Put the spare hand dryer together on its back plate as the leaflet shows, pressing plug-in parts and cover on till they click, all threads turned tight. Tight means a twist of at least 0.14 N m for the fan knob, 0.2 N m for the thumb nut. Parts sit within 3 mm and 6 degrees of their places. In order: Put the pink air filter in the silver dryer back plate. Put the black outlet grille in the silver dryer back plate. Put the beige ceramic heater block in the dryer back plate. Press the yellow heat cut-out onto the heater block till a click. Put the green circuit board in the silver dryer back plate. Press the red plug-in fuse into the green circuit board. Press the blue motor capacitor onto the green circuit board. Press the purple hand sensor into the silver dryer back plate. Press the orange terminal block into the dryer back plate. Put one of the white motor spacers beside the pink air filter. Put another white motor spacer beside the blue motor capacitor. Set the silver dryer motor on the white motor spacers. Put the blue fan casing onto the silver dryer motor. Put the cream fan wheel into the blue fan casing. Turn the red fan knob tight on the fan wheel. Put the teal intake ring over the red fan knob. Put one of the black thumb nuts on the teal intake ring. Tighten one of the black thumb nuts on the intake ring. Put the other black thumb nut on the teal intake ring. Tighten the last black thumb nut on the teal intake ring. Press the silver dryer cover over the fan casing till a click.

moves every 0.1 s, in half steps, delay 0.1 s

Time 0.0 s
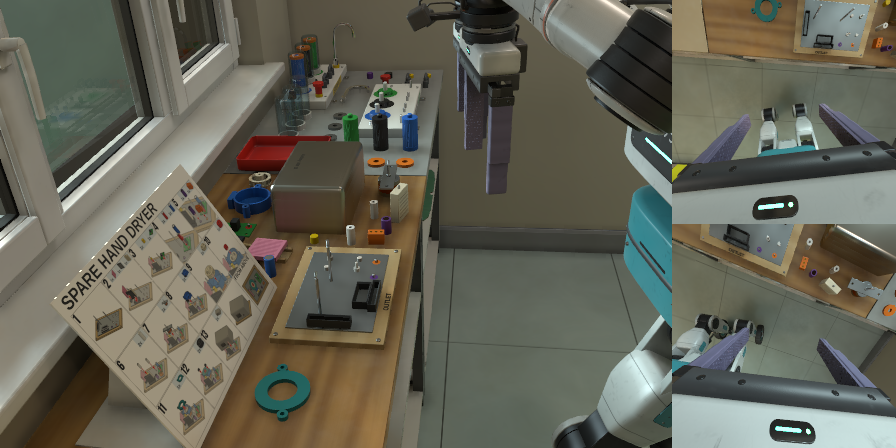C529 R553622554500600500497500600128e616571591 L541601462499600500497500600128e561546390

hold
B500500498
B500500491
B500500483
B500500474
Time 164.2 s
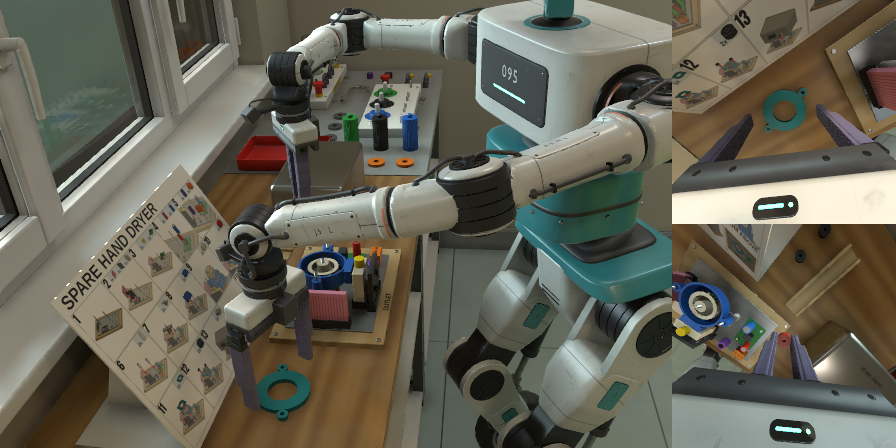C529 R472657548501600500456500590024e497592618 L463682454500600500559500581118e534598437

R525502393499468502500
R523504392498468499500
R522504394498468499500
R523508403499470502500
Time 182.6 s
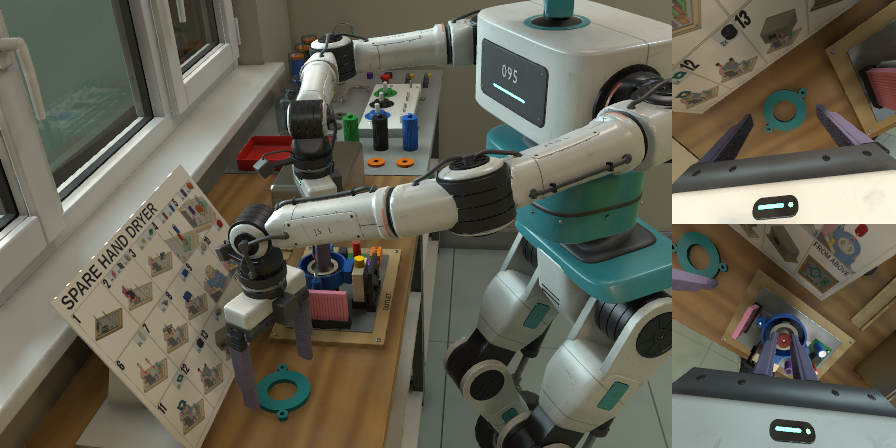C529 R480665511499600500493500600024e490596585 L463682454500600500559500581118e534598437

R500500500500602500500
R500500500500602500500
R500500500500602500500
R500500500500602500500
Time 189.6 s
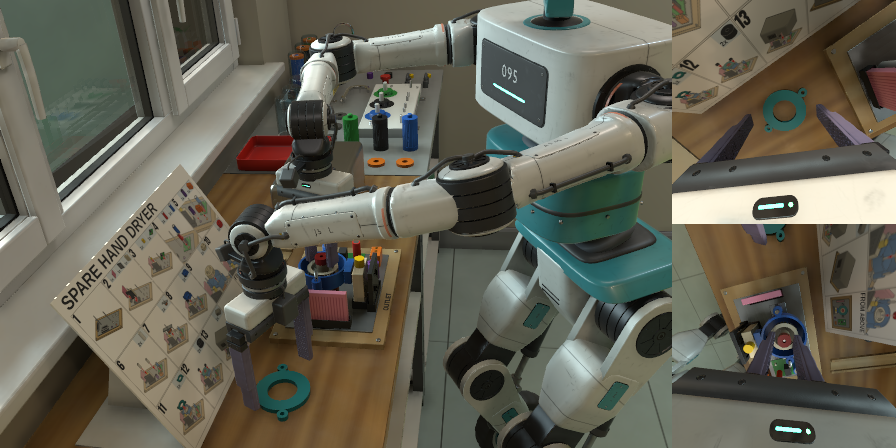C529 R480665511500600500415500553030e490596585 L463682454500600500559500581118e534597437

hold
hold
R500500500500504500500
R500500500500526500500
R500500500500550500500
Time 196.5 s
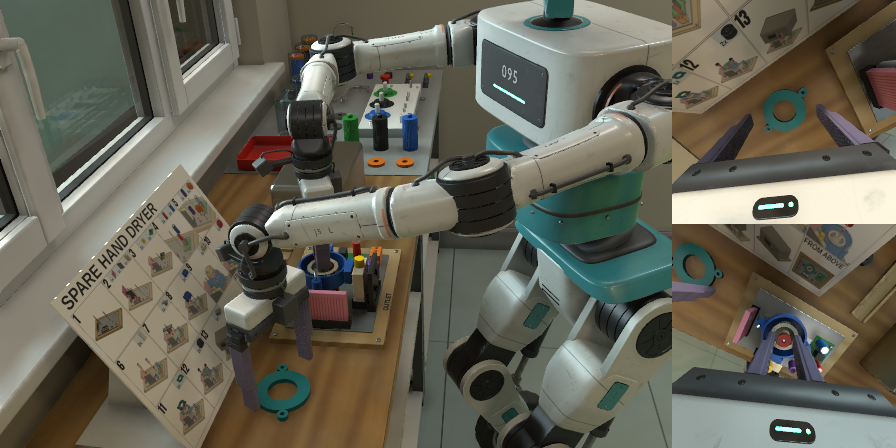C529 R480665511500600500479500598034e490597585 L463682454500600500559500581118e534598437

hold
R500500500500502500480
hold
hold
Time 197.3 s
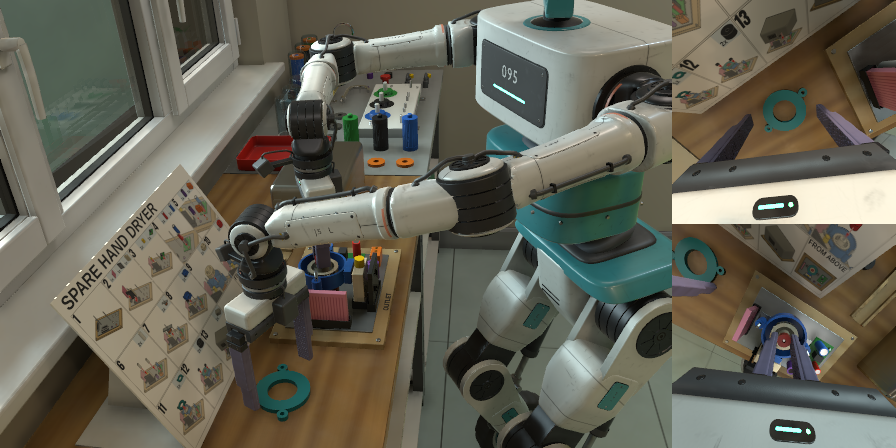C529 R480665511500600500479500598024e490597585 L463682454500600500559500581118e534598437

R500500500500526500500
R500500500500552500500
R500500500500578500500
R500500500500596500500
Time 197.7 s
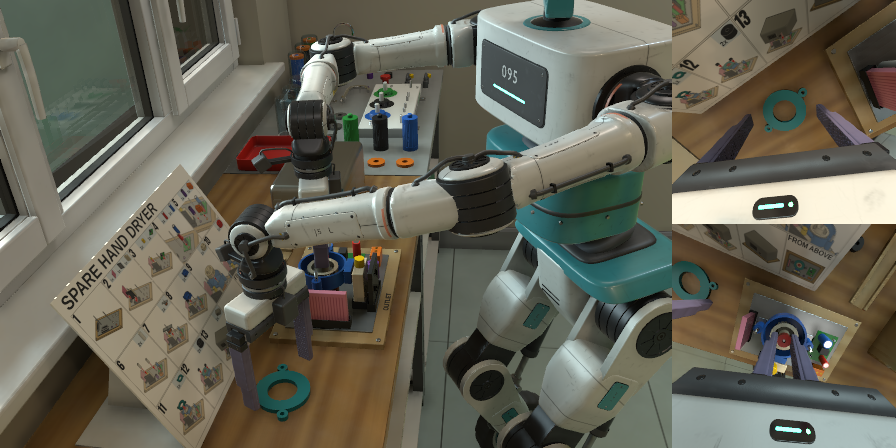C529 R480665511500600500515500599024e490597585 L463682454500600500559500581118e534598437

R500500500500604500500e500498500
R500500500500608500500
R500500500500608500500
R500500500500606500500
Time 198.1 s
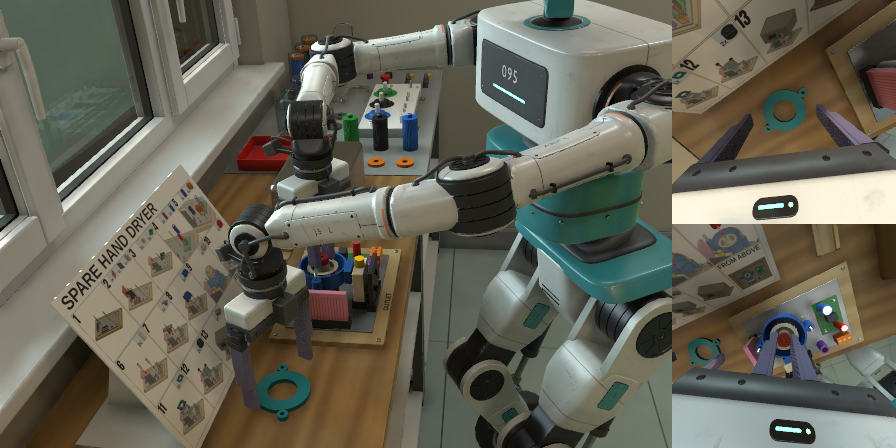C529 R480665511500600500576500565024e490597585 L463682454500600500559500581118e534598437

R500500500500606500500
R500500500500606500500
R500500500500606500500
R500500500500608500500
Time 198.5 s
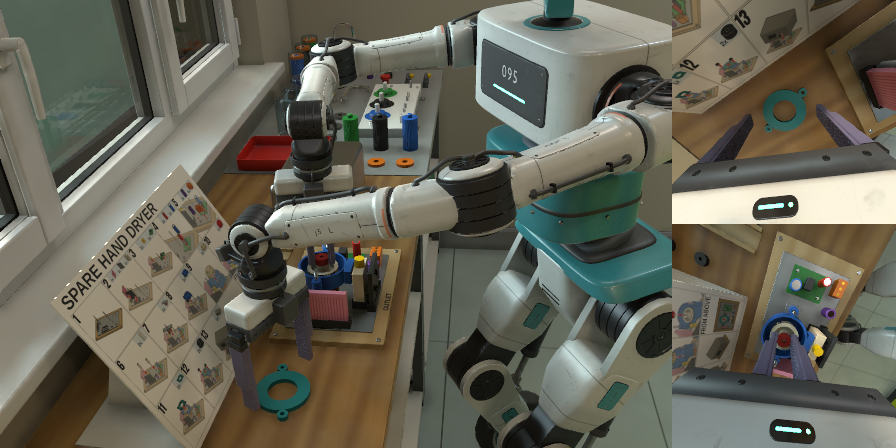C529 R480665511500600500598500481024e490598585 L463682454500600500559500581118e534598437

R500500500500608500500
R500500500500606500500
R500502500500606500500
R500502500500606500500
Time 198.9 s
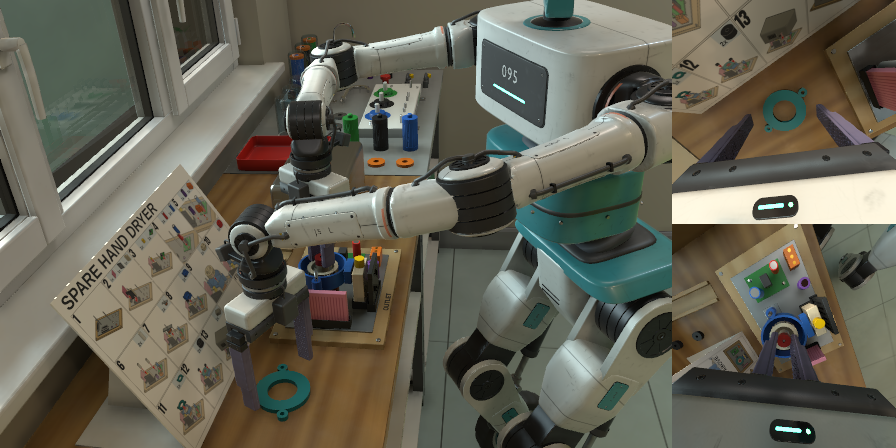C529 R480665511500600500554500416024e491600585 L463682454500600500559500581118e534598437

R500502500500606500500e500498504
R500502500500604500500
R500502500500590500500
R500502500500568500500
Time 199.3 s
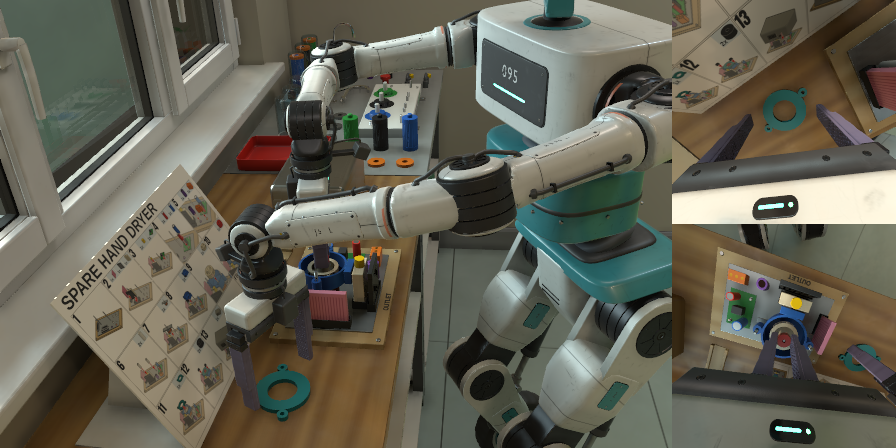C529 R480665511500600500482500402024e491600585 L463682454500600500559500581118e534598437

R500500500500540500500
hold
hold
hold
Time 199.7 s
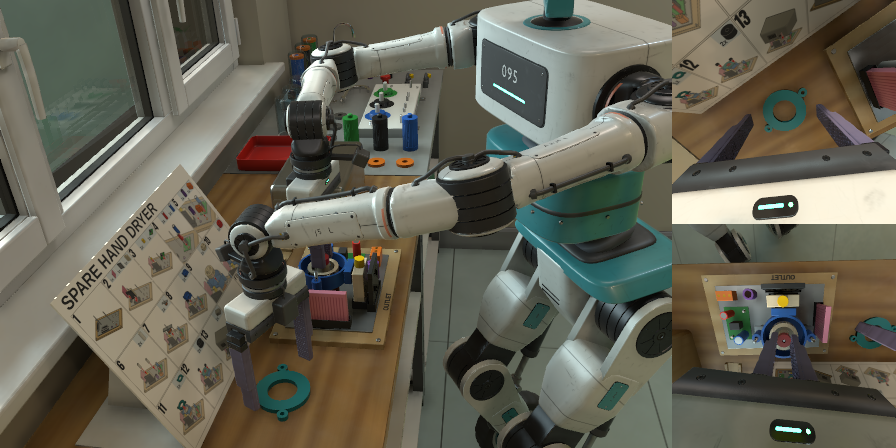C529 R480665511500600500466500406023e491600585 L463682454500600500559500581118e534598437

R500500500500524500500
R500500500500542500500
R500500500500530500500
R498500499500514500500
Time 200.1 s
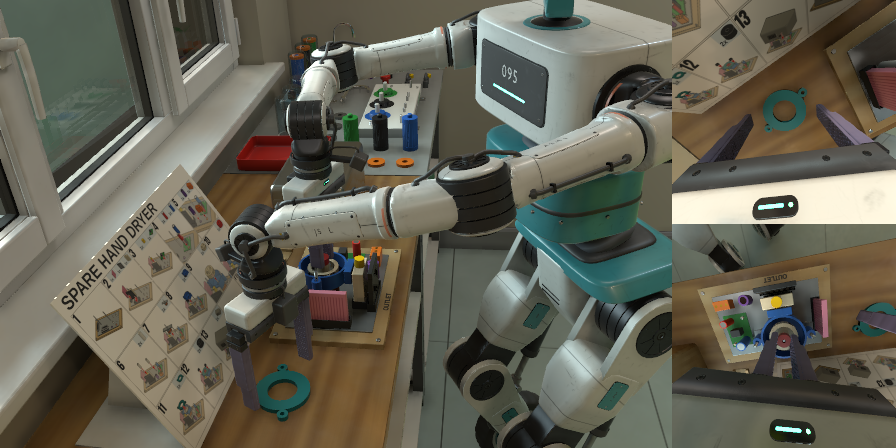C529 R480665511500600500449500414023e491600585 L463682454500600500559500581118e534598437

hold
hold
R500500500500504500513
hold
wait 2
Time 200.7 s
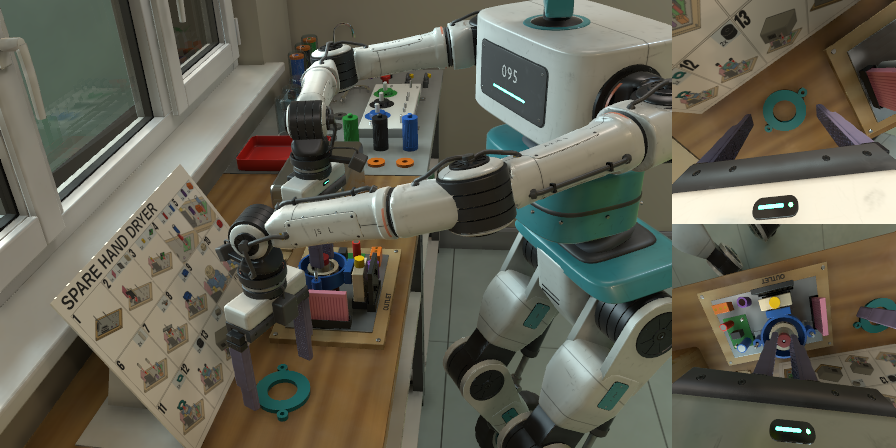C529 R480665511500600500448500415024e491600585 L463682454500600500559500581118e534598437

hold
hold
R500500500 L500502500
R500492500 L500506500
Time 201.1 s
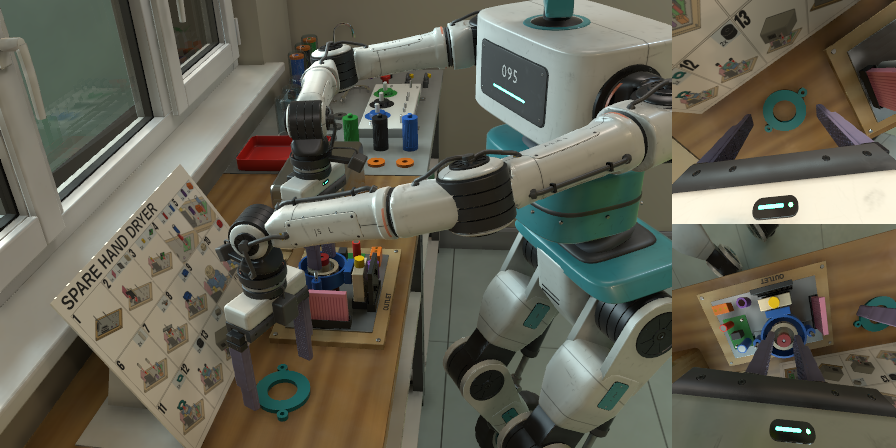C529 R480665511500600500447500415036e491600585 L463682454500600500559500581118e534598437

R500480500500498500500 L500514500
R500462504500492500500 L500522500
R501454512500482500500 L500526500
R504462526500462500500 L500522500
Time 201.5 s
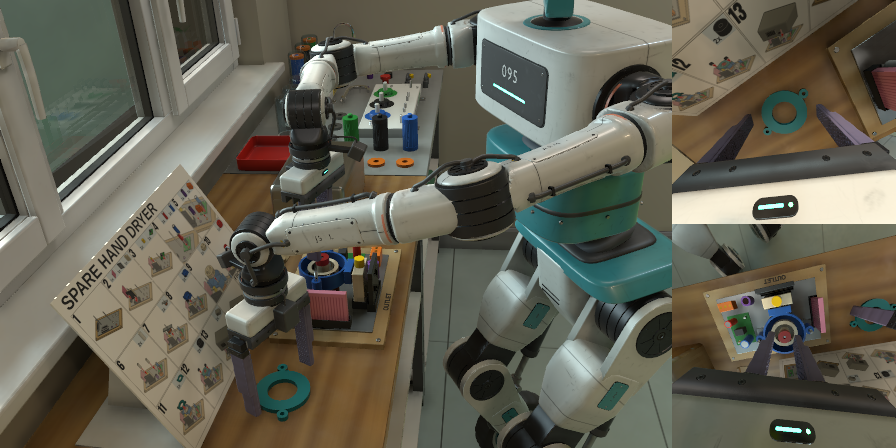C529 R480658512500600500453500412036e490597586 L463686454500600500559500581118e534600438

R507474538500440500505 L501516503501500503460
R510482548500426500500 L499508502
R510486552500418500500 L500502500500500500500
R509488554500416500500
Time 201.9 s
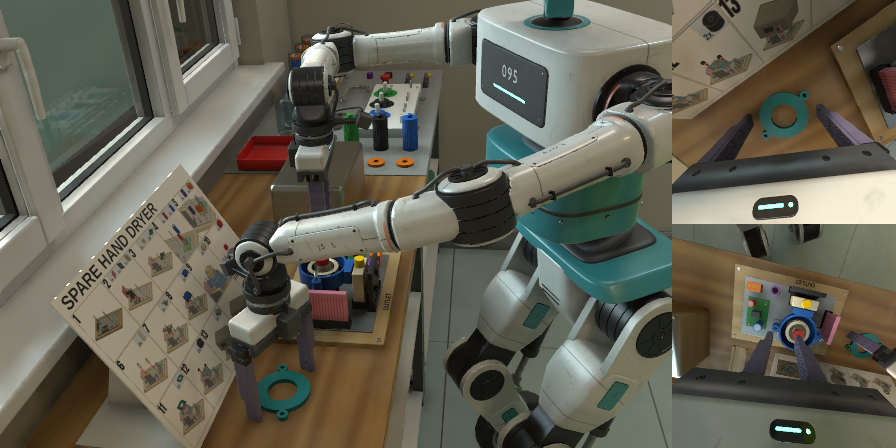C529 R482654522500600500504500400041e491595596 L463688454500600500559500581117e534601438

R509488554500416500500
R510488552501416498500
R510490552503416499500
R510490552502416501500
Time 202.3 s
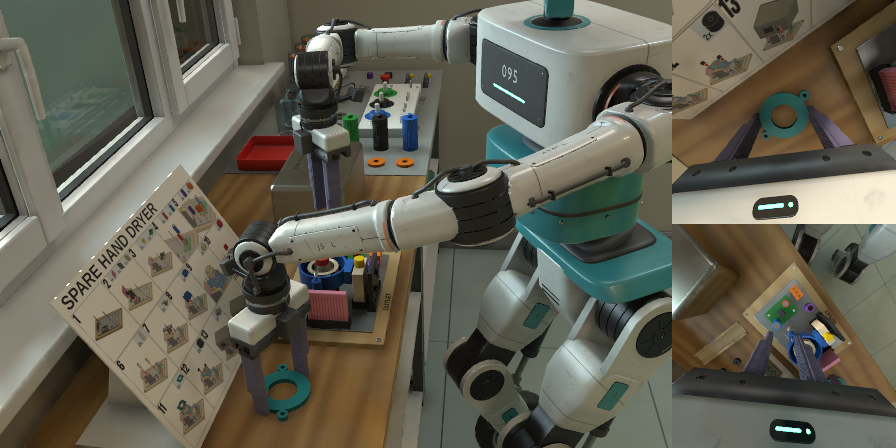C529 R484651534500600500563500422041e493594608 L463689454500600500559500581086e534601438

R507488553500416500500
R507488553501416498500
R509490554501416498500
R510490552500416500500
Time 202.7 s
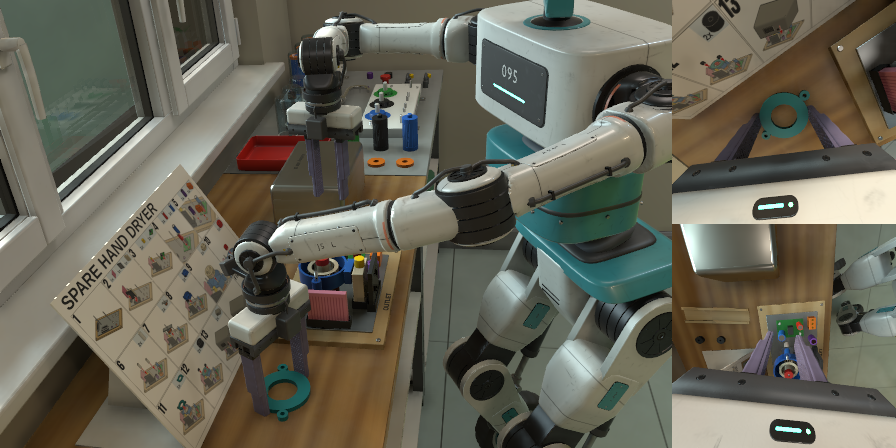C529 R486648546500600500597500475041e498594619 L463689454500600500559500580086e534601438

R510488552500416500500
R509488554502416501500
R509488554502416501500e526488544
R510490552503414499500
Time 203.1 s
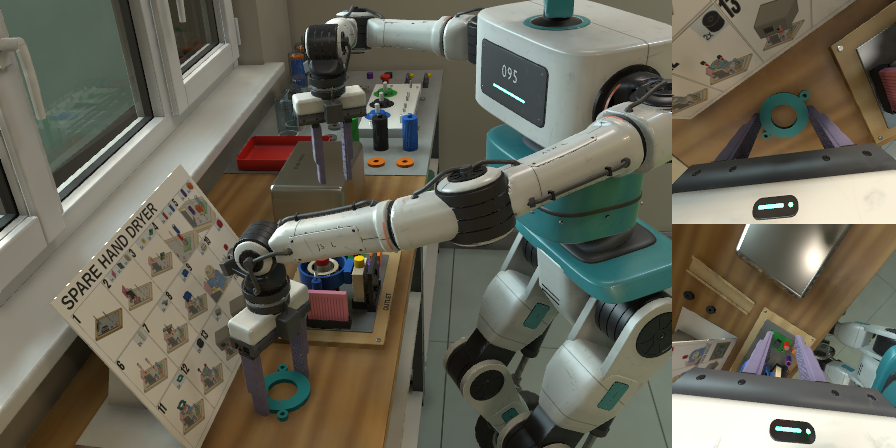C529 R488646557499600500593501538041e504593630 L463689454500600500559500581086e534601438

R510490552501414498500
R509490554501416498500
R509488554500416500500
R508488552502416501500
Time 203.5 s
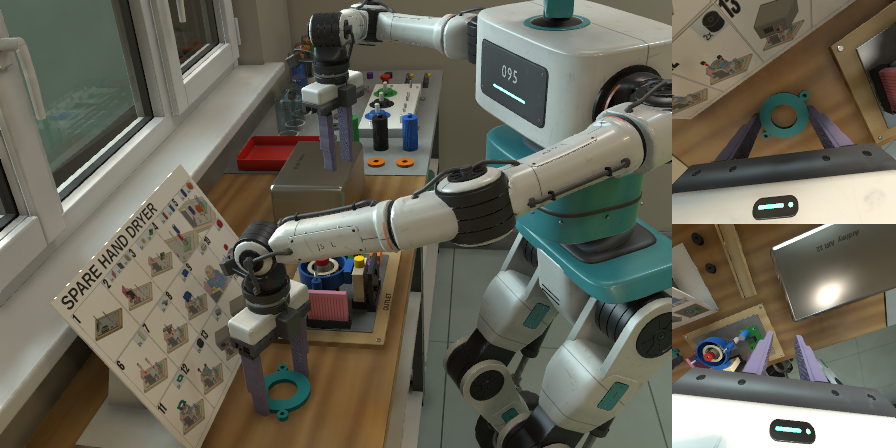C529 R490644568500600500558500582041e509593637 L463688454500600500559500580086e534601438

R510488552502416501500
R509488554501416498500
R509490554501416498500
R508490552502418501500
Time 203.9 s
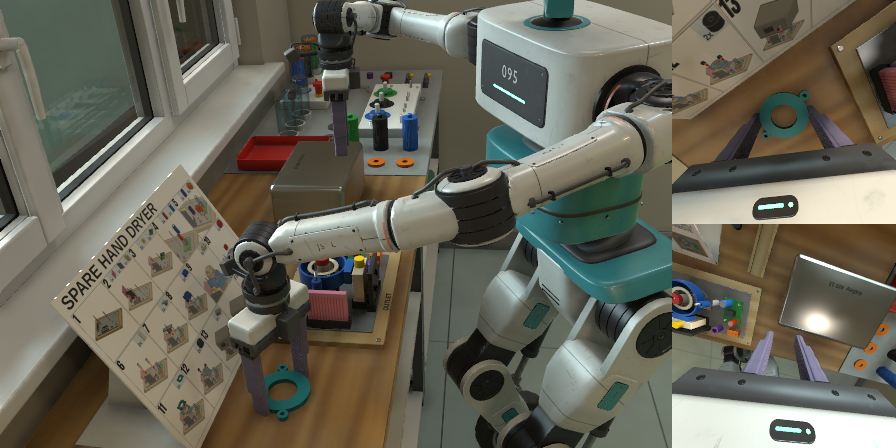C529 R492641581500600500490500599041e521592648 L463688454500600500559500581086e534601438

R508490547502424501500
R506492535502442501500
R504494521500464500500
R502498510501482498500
